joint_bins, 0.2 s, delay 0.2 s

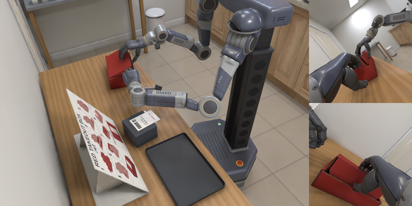R joints 7 6 -13 115 -4 -54 6, 539 -170 103, 50 1 -87, 87 1 50, 49, tips 15 15 125, 21 79 125, 3 80 126, -12 78 122, -27 80 109. L joints 34 47 -60 65 117 -70 -84, 527 17 94, 4 -67 -74, -4 74 -67, 50, tips 15 -15 125, 21 -79 125, 4 -79 125, -12 -80 122, -27 -82 109. Torso joints 586. Base. Camera 580 1101 916, -10 -73 -67, -98 19 -6

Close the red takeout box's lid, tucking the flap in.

128 128 128 128 128 128 128 84 128 132 128 128 127 127 128 129 129 128 125 128 128 125 128 128 128 128 128 128 128 128 131 128 128 128 128 128 128 128 128 128 128 128 128 128 128 128 128 128 128 128
